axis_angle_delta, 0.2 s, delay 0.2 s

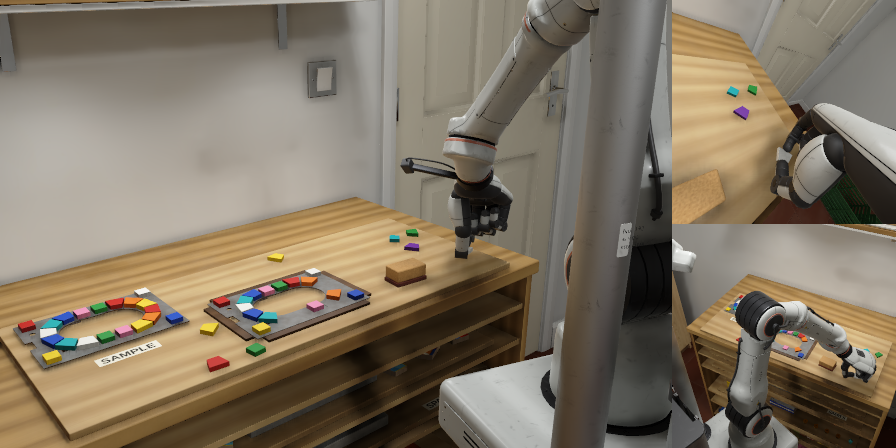R 556 -85 37, 0 0 -100, 75 -66 0, 7, tips 25 47 154, 25 87 155, 9 64 89, -15 60 79, -31 60 72. Base. Camera -536 608 550, 88 -34 -33, -36 -93 -1

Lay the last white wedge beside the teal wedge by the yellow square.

position: -1.9 8.3 1.8; rotation: -0.01 0.00 -1.00 25.8; gripper: 0.0; thumb: 0.1 0.6 -0.2; index: 0.1 -0.6 -0.2; middle: 0.0 0.0 0.0; ring: 0.0 0.0 0.0; little: 0.1 0.0 0.0
base: 0.0 0.0 0.0
